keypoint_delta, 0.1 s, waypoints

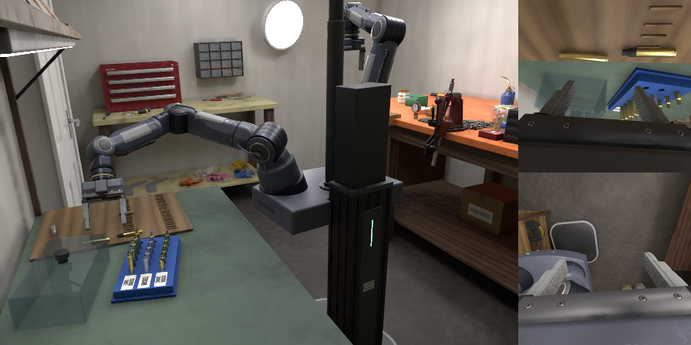R 377 139 1770, 0 100 0, 88 0 48, 110. L -444 476 1039, 16 79 -59, 97 -1 25, 84. Base. Camera 547, -1 31 95, 100 4 0

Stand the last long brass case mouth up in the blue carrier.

R500500500 L477514491500510515502509508 B500500500
